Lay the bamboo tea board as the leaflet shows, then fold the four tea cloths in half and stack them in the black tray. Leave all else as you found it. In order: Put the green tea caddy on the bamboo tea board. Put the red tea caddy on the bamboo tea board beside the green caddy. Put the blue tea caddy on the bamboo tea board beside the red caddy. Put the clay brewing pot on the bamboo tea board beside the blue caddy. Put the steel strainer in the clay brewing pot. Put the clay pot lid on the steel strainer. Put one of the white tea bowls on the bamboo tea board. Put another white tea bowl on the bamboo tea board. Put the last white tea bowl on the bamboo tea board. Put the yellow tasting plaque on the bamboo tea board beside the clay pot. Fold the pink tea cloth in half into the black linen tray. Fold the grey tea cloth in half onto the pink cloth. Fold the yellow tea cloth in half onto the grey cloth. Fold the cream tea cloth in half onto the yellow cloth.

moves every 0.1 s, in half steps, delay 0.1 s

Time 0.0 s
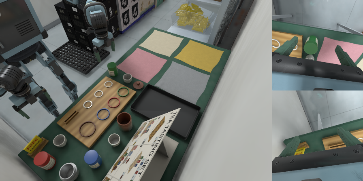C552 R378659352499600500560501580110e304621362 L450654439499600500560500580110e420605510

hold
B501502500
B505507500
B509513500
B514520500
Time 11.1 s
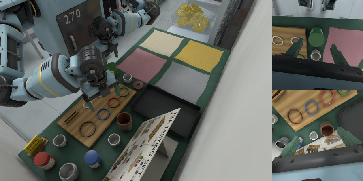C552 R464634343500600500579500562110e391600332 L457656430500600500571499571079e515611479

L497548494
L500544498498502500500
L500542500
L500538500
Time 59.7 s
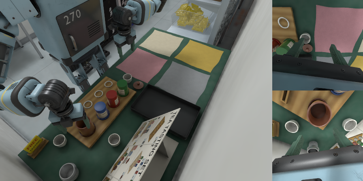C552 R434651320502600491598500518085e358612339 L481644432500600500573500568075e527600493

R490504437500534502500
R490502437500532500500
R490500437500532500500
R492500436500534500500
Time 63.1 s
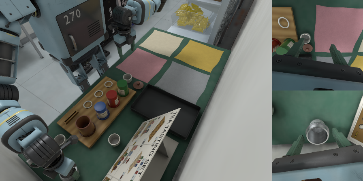C552 R427669284496600492593500462082e370614338 L481644432500600500573500568075e526599494

R500500500500500500497
hold
R500500500500500500497
hold
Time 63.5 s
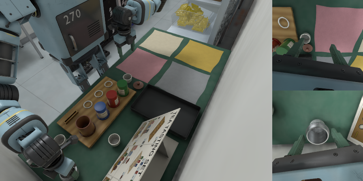C552 R427669284496600492593500462076e370614338 L481644432500600500573500568075e526599494

R500500500500500500497
hold
R500500500500500500497
hold
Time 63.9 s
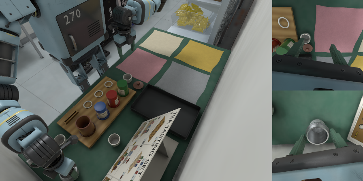C552 R427669284496600492593500462070e370614338 L481644432500600500573500568075e526599494

R500500500500500500497
hold
R500500500500500500497
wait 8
R500500500500500500508
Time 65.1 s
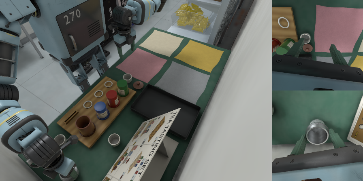C552 R427669284496600492593500462064e370614338 L481644432500600500573500568075e526599494

hold
hold
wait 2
R500498500
R500496500
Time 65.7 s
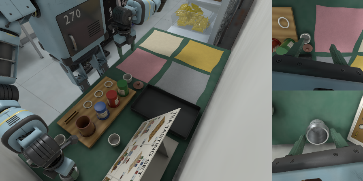C552 R427669284496600492593500462072e370614338 L481644432500600500573500568075e526599494

R500494498
hold
R500498500
R500500500500500500496
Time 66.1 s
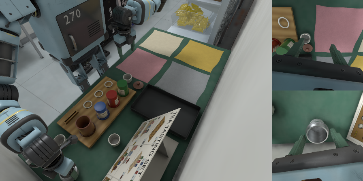C552 R427668284496600492593500462072e370613338 L481644432500600500573500568075e526599494

R500500500
R500500500500500500496
hold
R500500500500500500496
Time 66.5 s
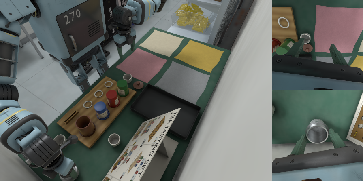C552 R427668284496600492593500462064e370613338 L481644432500600500573500568075e526599494

hold
R500500500500500500496
hold
R500500500500500500496
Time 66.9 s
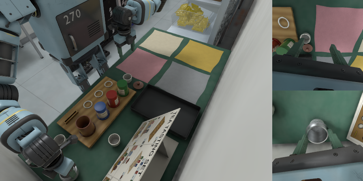C552 R427668284496600492593500462056e370613338 L481644432500600500573500568075e526599494

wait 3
R500492500
R500482502
R502468504
R503458508500498500500
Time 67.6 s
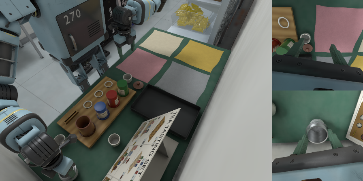C552 R427666284496600492593500462055e369613338 L481644432500600500573500568075e526599494

R504448514500494500500
R505442524500492500500
R506440533500490500500e483482492
R510442545502488500500e481484492
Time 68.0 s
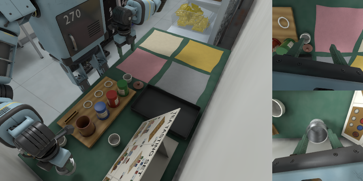C552 R428654288497600491594500467055e367610336 L481644432500600500573500568075e526599494

R511448553502484500500e481484492
R511458559502482500500e479476491
R510462561500480500500e474464487
R510472567500480500500e477470491
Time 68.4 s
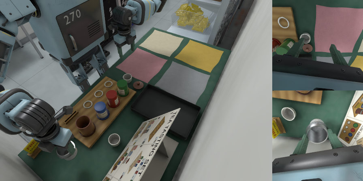C552 R430643300498600491598500478055e363606335 L482644432500600500573500568075e527600493

R509486573502478500500e483482494
R509490573502476500500e485482494
R509496575502474500500e490488497
R509496575500476500500
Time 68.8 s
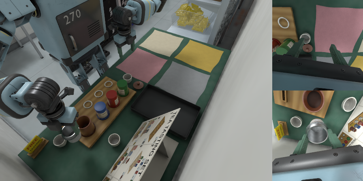C552 R432640315500600491600500495055e358601333 L481644432500600500573500568075e526600494

R509502569500478500500
R507508560502482500500
R505510544502486500500
R504510532500490500500
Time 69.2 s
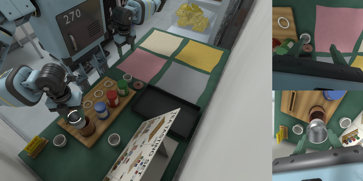C552 R434641329501600491599500510055e358602334 L481644432500600500573500568075e526599494

R502510518500494500500
R501508508
R500506502
hold
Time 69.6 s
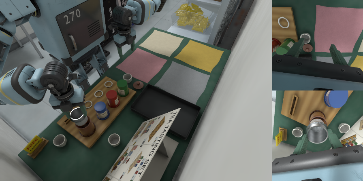C552 R434643333501600491599500514055e358603334 L481644432500600500573500568075e526599494

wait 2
R502500498
R503502496
hold
R504504498
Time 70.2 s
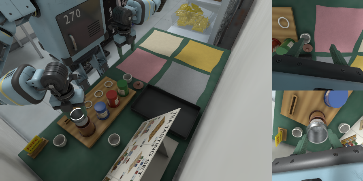C552 R435643332501600491599500514055e359604334 L481644432500600500573500568075e526599494

R504506498
R502510500
R500510500
R498510500
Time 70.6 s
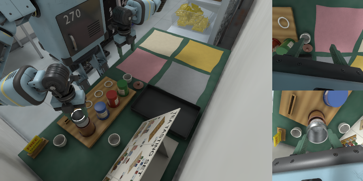C552 R435645332502600491599500514055e359604334 L482644432500600500573500568075e526599494

R498510500
R500512500
R500512500
R500510500
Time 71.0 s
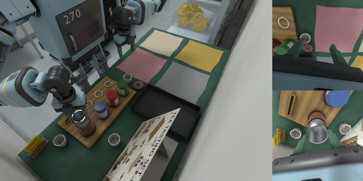C552 R435647332501600491599500514055e359605335 L481644432500600500573500568075e526599494

R500510500
R500510502
R500510502
R500510500
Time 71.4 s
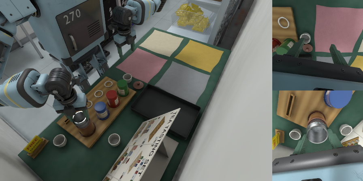C552 R435649332501600491599500514055e358606335 L481644432500600500573500568075e526599494

R500510500
R500510500
R500512500
R500512500
